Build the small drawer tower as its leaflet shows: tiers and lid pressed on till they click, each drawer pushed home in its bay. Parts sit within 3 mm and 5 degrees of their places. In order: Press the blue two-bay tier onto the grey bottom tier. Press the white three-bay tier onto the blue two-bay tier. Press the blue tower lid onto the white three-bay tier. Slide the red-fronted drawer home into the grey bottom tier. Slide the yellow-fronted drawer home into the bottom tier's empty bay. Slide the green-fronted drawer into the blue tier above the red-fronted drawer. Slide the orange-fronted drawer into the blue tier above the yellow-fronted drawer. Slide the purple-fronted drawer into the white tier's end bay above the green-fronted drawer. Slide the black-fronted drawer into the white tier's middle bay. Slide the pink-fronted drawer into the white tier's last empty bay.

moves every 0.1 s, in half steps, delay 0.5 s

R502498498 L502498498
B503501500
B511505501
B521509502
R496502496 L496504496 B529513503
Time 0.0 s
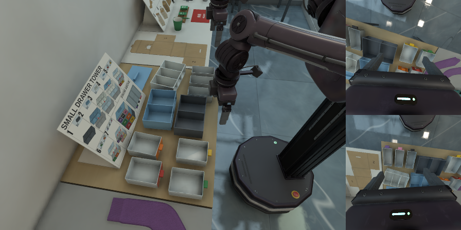C552 R540622447500600500503500400110e599544492 L535637362500600500503500400110e584553308

B536516504
B541519505
B541519505
B539518504
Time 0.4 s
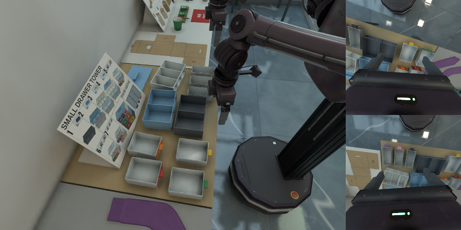C552 R536622445500600500503500400110e594544489 L531637361500600500503500400110e580553306

B534515503
R508496502 B527512502
B517508502
B508503501
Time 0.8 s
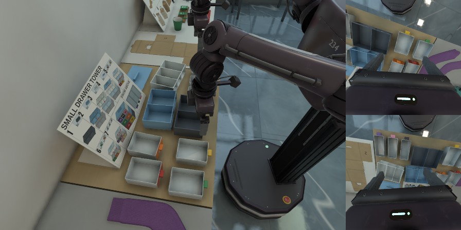C552 R516623434501600500505500400110e576544480 L513638350501600500505500400110e564553297

L508496502
hold
hold
hold
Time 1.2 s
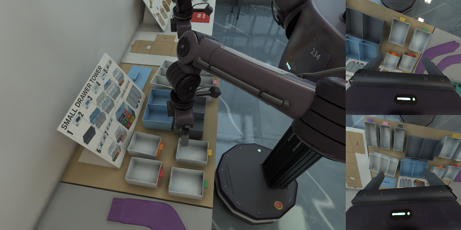C552 R504622427501600500505500400110e564544474 L501638342500600500506500400110e553553289

hold
hold
hold
hold
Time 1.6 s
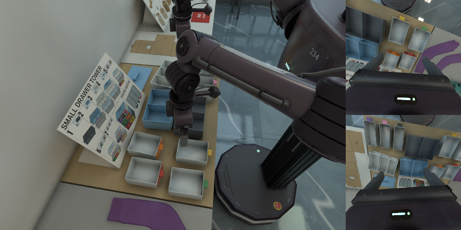C552 R505622428500600500506500400110e563544474 L502637343500600500505500400110e553553290

hold
hold
R502500500
R502500506
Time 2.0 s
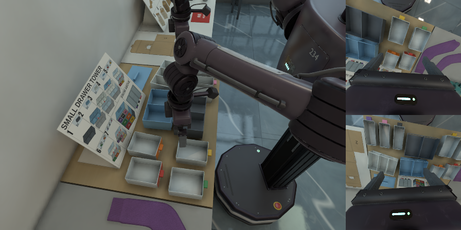C552 R504622427500600500506500400110e563544473 L501638343500600500506500400110e552553290

R505500514500498500500
R507498524502498498500
R511498534502498498500e510494504
R512500542502496498500e518492507
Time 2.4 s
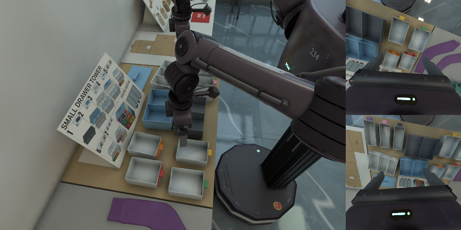C552 R504622427500600500506500400110e563544473 L502637343500600500506500400110e552553290

R512500550502494500500e520496511
R510498558502492502500e527496517
R508492566502488504500e533496519
R507488570504486508500e537498523
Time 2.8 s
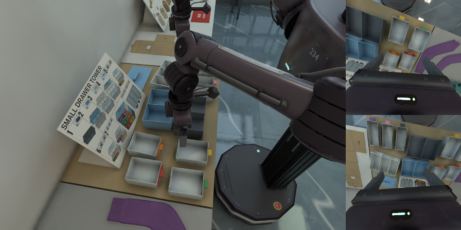C552 R505622433501600501507501400110e565544475 L501637343500600500506500400110e552553290

R505488574504484510500e541500525
R509490576504480510500e545502524
R513494578504478510500e547506526
R517500577504476510500e547512528
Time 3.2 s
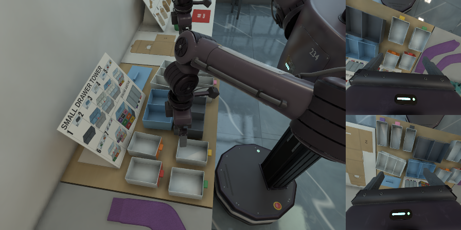C552 R507622445500600502514502401110e573543480 L501637343500600500506500400110e552553290

R519504573504474510500e547518528
R522510567504472510500e547524528
R524518559504470508500e545528528
R524526551504466508500e541534527
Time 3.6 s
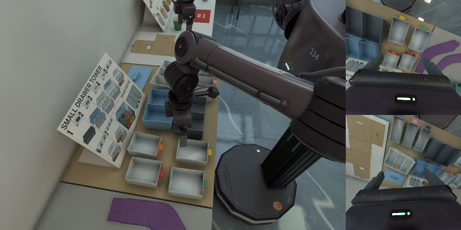C552 R508620463492600504528506404110e584544487 L502637343500600500506500400110e552553290

R524534541504462508500
R523540527504458506500
R519544515502456506500e525550525
R512546504504452508500e519558525
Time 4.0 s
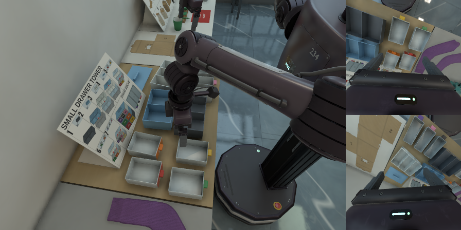C552 R512623478484599503547510413110e596550494 L502637343500600500506500400110e552553290

R506546494506450510500e509558520
R501544486508448510500e507558518
R497540476510444510500e497562516
R491538466512442510500e487562515
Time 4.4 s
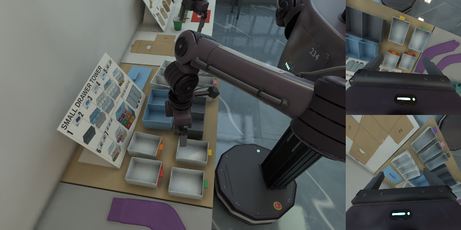C552 R516632485478598499572515432110e605561500 L502637343500600500506500400110e552553290

R486536456514440509500e480558513
R482530451516438511500e470554507
R480524447516438511500e466548505
R478520443519438513500e462540503
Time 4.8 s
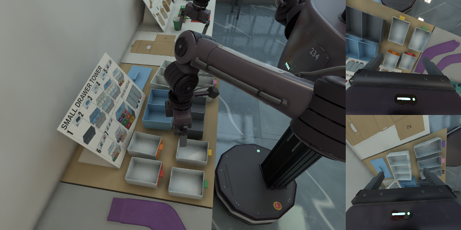C552 R516642483472596494591524467110e607573504 L502637343500600500506500400110e552553290

R478514443520438513500e462534499
R478508443520440513500e460528497
R478506445522442513500e458524496
R478500447524442513500e458516494 Le498498504
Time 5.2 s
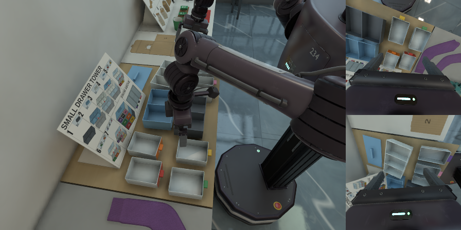C552 R512650473468594491593533515110e602584506 L501637343500600500506500400110e552553290

R480498449524446513500e458512494
R480492451527444515500e456506492
R484492457526450513500e460500491
R487490462524456511500e464496491 Le498500504
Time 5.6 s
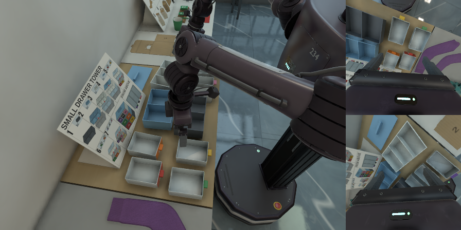C552 R506652460463592490572535560110e594590505 L501637343500600500506500400110e552553290

R489490468522460511500e468494491
R489490474522466509500e470496491
R491488478520470509500e472494491
R493490480516474507500e478490493
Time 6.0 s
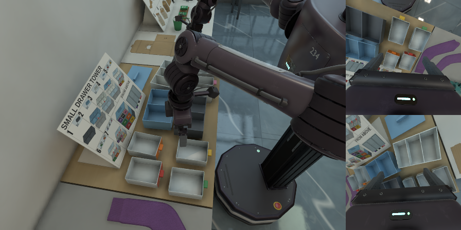C552 R501652450458590492538525589110e586591504 L501637343500600500506500400110e552552290

R495492484514478505500e480494495
R497492486512482506500e482494495
R498494490510488504500e484496495
R500494494506492502500e488494494
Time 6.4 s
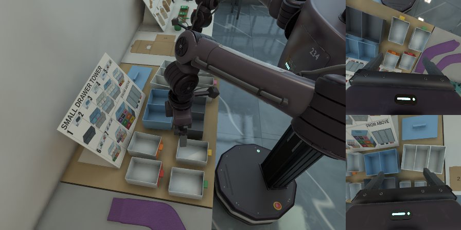C552 R499650444453588495510511599110e580590502 L501637343500600500506500400110e553552290

R502498496
hold
R502498498
hold
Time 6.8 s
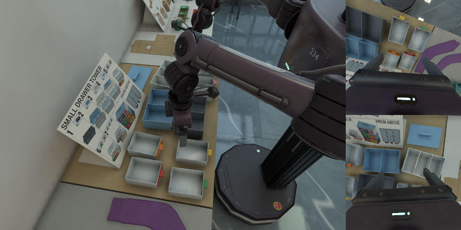C552 R497649442451587497497502600110e578589501 L501637343500600500506500400110e553552290

hold
hold
hold
R504496496
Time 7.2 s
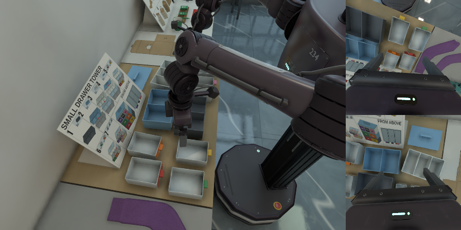C552 R497649442450587497495500600110e577588501 L501637343500600500506500400110e553552290

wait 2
R504498498
hold
R502498498500500500460 L502500498500502500460
R496508488502502496460 L504502494500512498460
R487518474502504492460 L505506486500526496460e502486510
R474536453501508480460 L505514472500548492500e504482512
R466552435501512466460e379478422 L505522460498568490500e501490514
R461560423498516456460e372460395 L504526452496576488460e499494516
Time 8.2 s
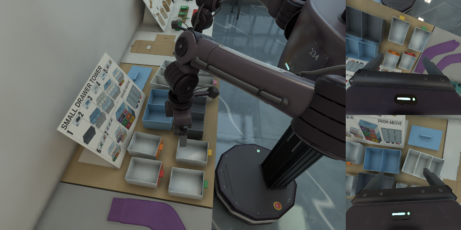C552 R497648441450587497495500600110e577588501 L501637343500600500505500400110e553552290

R459560423498518454466e383454374 L506526450494578488466e495498516
R461562429499514462500e405468371 L506526452492580490500
R464560435499510474500e427484377 L508526452492582490500
R468554447497506484500e448510400 L508524452490582492500
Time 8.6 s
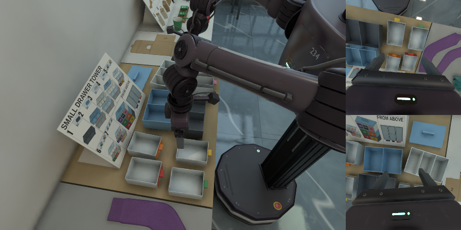C552 R493655434461592499499500600070e559586490 L502640339505600498477499403089e554550291

R474546459498504490500e465526423 L504524452488580494500e494502510
R487534474 L500524454486580497500e492514494
R493520486500502498500 L500526452486580499500e495516482
R498510496 L500524454486580501500e501518468
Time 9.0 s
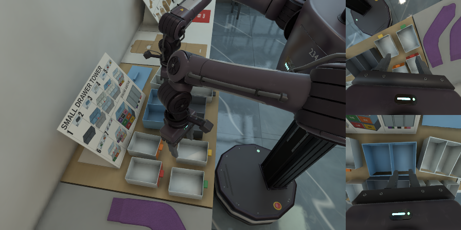C552 R483669418492600502511499599029e538578464 L502646328510599489426500433055e553548295

R502502498 L500524454486580503500e506522458
L498524456486580505500e512528446
L496524458488580506500e519542427
L495524460490582508500e531560409
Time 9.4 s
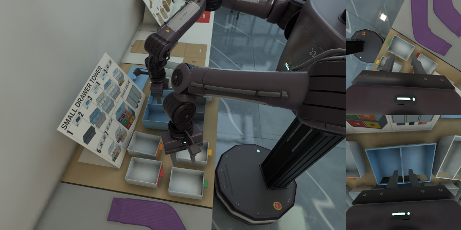C552 R478679410500600501514499599029e533582452 L503652317502597475401500489048e554549293

L497526460490582510500e548578396
L497524462490580512500e568590393
L497522464492576512500e587580405
L499518470494568510500e589566427
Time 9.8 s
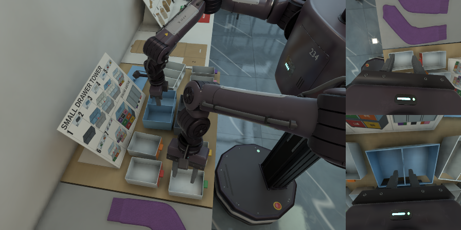C552 R478680410500600501514499599029e533583452 L502658307483594470413499549048e557555279

L499514478496556510500e580558447
L499508486498538508500e561546466
L502504492498522504500e535530483
L500502498500512502500e510510496
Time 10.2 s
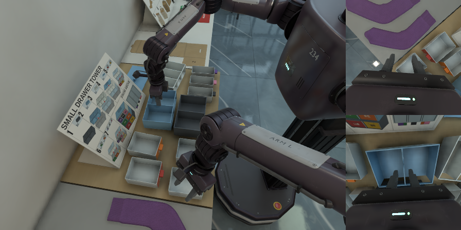C552 R478680410500600501514499599029e533583452 L501664299460590482457499590048e573572256

hold
L502498502500500500500
L504498502
hold
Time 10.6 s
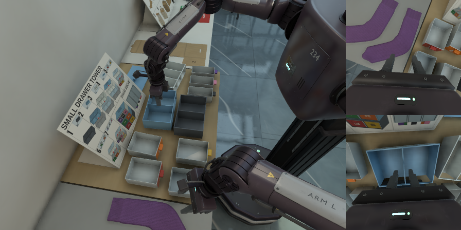C552 R478679409500600501514499599029e533583452 L500667294450587496492500600048e587582248

hold
R502498504
R502500506 L504496504
hold
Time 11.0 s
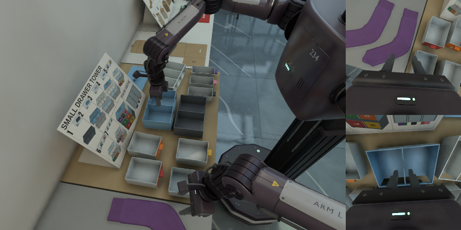C552 R478680410500600501514499599029e533583452 L500667294450586498495500600048e588582247

hold
hold
R504514504498498500500
R506532508
R506544508498500500500
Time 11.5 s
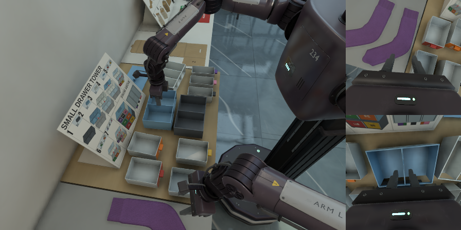C552 R478680410500600501514499599029e533583452 L500667294450586498495500600048e588582247

R502544504498500500471
R502532502
R502518500
hold
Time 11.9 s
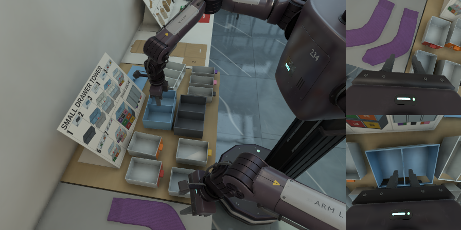C552 R478682410500600500514500599029e533585453 L500667294450586498495500600048e588582247

R502502502
hold
hold
hold
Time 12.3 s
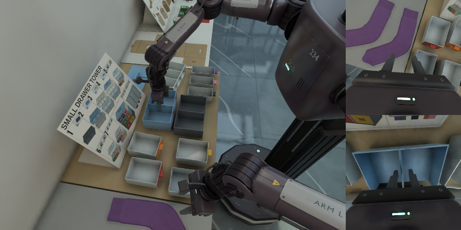C552 R478690411500600499514501599029e532589452 L500667294450587498495500600048e588582247

hold
hold
R500482500
R496462496
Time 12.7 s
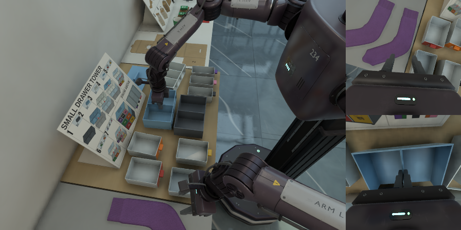C552 R478691411500600500514500599002e532589452 L500667294450586498495500600048e588582247

R490430490500502500500
R493406484
R519404483500502502500
R553420482500502502500e515444521
R583450481500504500500e519450529
R603478480e517476531
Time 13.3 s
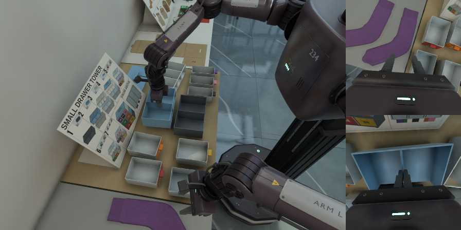C552 R477683410500600499514500599002e532586451 L500667294450587497495500600048e588582247

R607502480e513494528
R601514478500502500500e508490512
R585520479e504494504
R566522486e498508498
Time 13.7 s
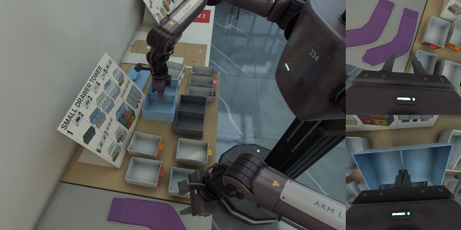C552 R487666405499600500516500599002e536574457 L500667294450586498495500600048e588582247

R542518490500500498500e496510496
R524514497
R512508500
hold
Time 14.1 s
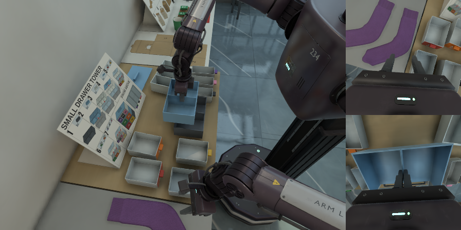C552 R508669400499600500517500598002e539572462 L500667294450587497495500600048e588582247

hold
hold
hold
hold
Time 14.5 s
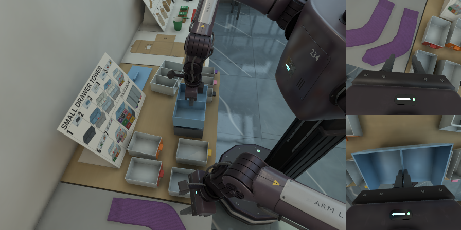C552 R514672399500600500518500598002e538573462 L500667294450587498495500600048e588582247

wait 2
R502504502500502500500
R504510502
R504512502
R504512502
R502514502
R502516502
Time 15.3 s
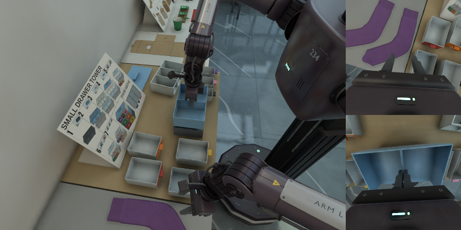C552 R514673399500600500518500598002e538574462 L500667294450586498495500600048e588582247

R502522504
R502526504 L500500502
R502528504
hold
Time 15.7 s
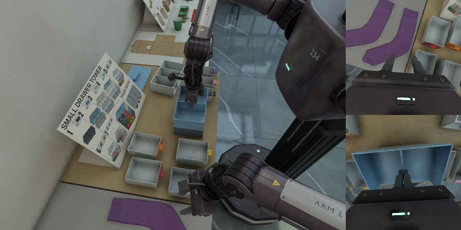C552 R515675398500600500518500598002e538575461 L500667294450586498495500600048e588582247

hold
R502514502500500500522
R502502502
R502500502
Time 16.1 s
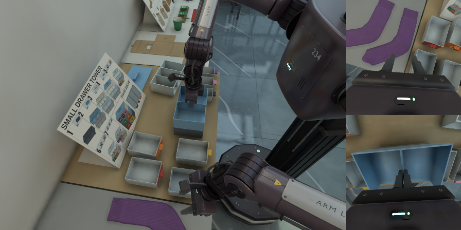C552 R515676398500600500518500598002e537576461 L501667294450586498495500600048e587582248

hold
hold
hold
hold
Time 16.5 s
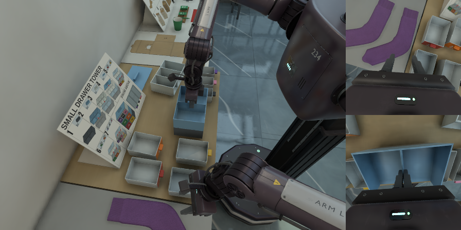C552 R515676398500600500518500598005e538576461 L500667294450587498495500600048e587582248

hold
hold
R502498502
R502496502
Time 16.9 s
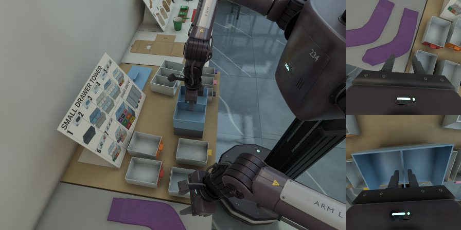C552 R515676398500600500518500598024e538576462 L500667294450586498495500600048e588582247

R502480502
R502466504500500500540
R498464510500502500540
R493468524500502500540
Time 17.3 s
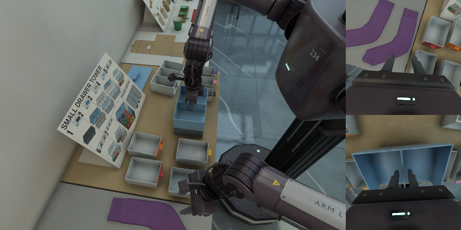C552 R515676398500600500518500598024e538576462 L500667294450587498495500600048e588582247

R482474557500502500540
R469478587500504500540e534488553
R458478604500506500540e538488553
R452478604500508500530e536492547
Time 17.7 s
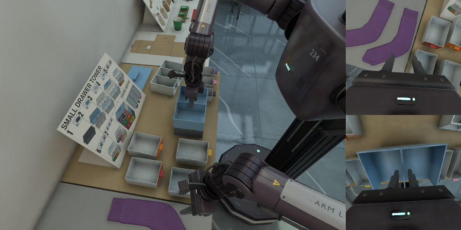C552 R514670399500600500519500598024e539573463 L500667294450586498495500600048e588582247

R448490602500512500500e525502533
R444506600500514500500e517512525
R452526602500512502500e511520520
R462540603502510502500e509518516
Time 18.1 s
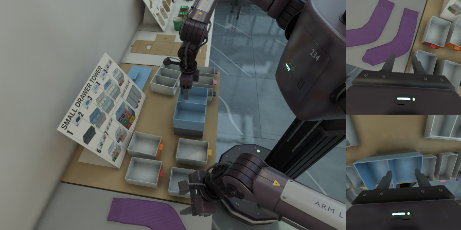C552 R507664416500600500522500598073e546570474 L500667294450586498495500600048e588582247

R470544603502508502500
R474544599
R481538585500504500500
R484530567e498532506
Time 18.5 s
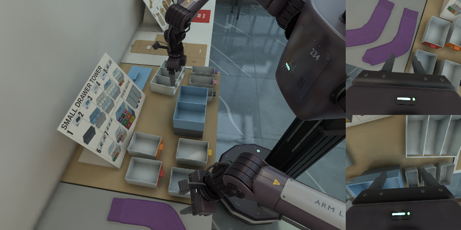C552 R495666438500600499531500595094e551572481 L500667294450586498495500600048e588582247

R492522544
R497516524
R498506508
hold
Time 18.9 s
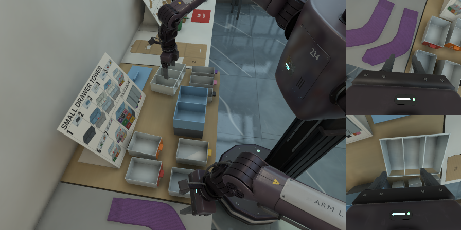C552 R489676460500600500535500594094e553577484 L500667294450586497495500600048e588582247

R504498500
hold
R502502500
R504516500
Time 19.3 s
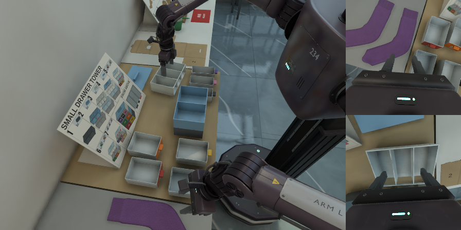C552 R487679466500600500535500594094e553581485 L500667294450586497495500600048e588582247

R508532498500502502500
R506542498e494532498
R504542500500500500460
R502532502500500500460
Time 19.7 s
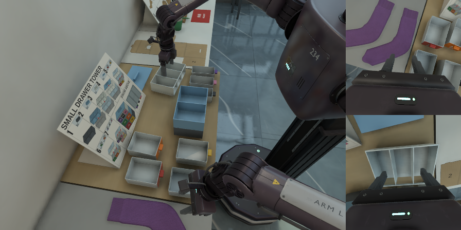C552 R487680466500600500535500594094e553581485 L500667294450586497495500600048e588582247

R500518500500500500460
R502508500500500500460
R504502498500500500460
R504500500500500500490
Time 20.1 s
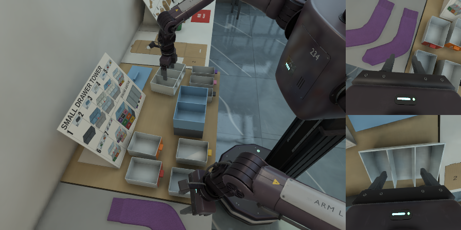C552 R488688466500600500536500593094e553586485 L500667294450586497495500600048e588582247

R502500500500500500490
R502500500500500500490
hold
hold
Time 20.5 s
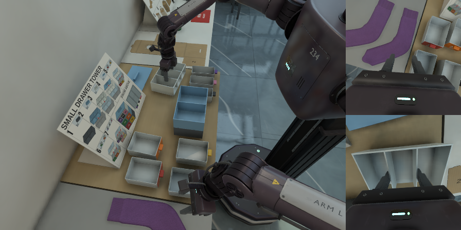C552 R488691466500600500536500593068e552587484 L500667294450586497495500600048e588582247

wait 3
R502482494
R499458484
R493428464
R492406444
R490392434500498502500
R492392434500494500500e483446469
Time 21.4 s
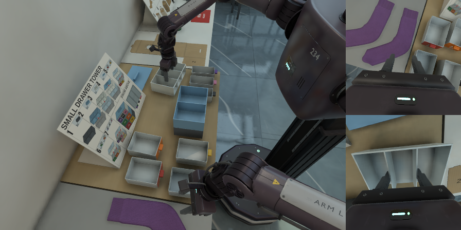C552 R488690466500600500536500593068e552587485 L500667294450587497495500600048e588582247

R501400430500490500500e485438465
R517412423500488500500e491438466
R543438412500488500500e497450474
R561466404500488500500e497458476
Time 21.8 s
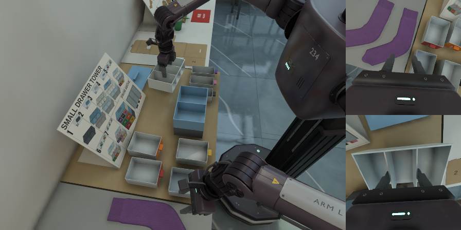C552 R486671455499600500536500593068e551579483 L500667294450586497495500600048e588582247

R568490401500490500500e491472474
R568502399498492498500e483488471
R566508400498494498500e477498465
R562510402500494500500e470500459
